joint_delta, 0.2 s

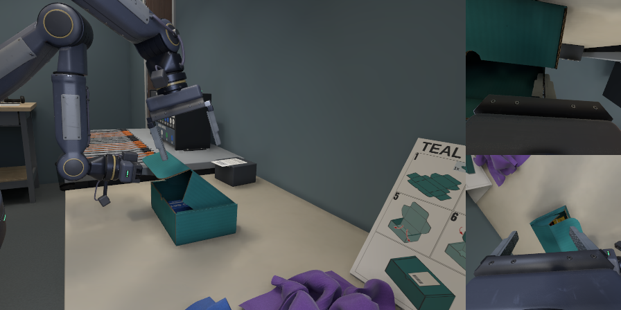R joints -24 35 0 87 -38 61 -26, 540 -100 219, 26 -16 -95, -88 37 -31, 107. L joints -27 61 -15 126 21 -82 -3, 535 103 109, 98 2 -18, -2 100 -4, 2. Torso joints 509. Base. Camera 321 -686 350, 47 85 -23, 88 -47 4

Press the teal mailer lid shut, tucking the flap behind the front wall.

R512593554357580616390500 L501500500499500500501498 B500500500
